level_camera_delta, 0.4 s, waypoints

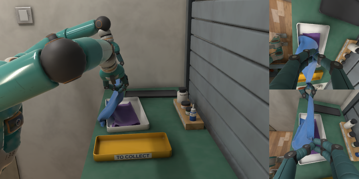R -74 311 978, 13 75 65, 98 -21 4, 0, tips 0 -5 143, 12 6 145, -12 5 145. L -96 302 1184, 22 96 -17, 97 -20 16, 0, tips 0 6 146, 12 -2 147, -12 -5 147. Base. Camera 477, -1 31 95, 100 3 0

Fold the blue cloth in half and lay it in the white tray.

R562544507501505495500t500508496i500491496m500493497 L560544507501499493500t500483491i500515493m500513494 B500500500
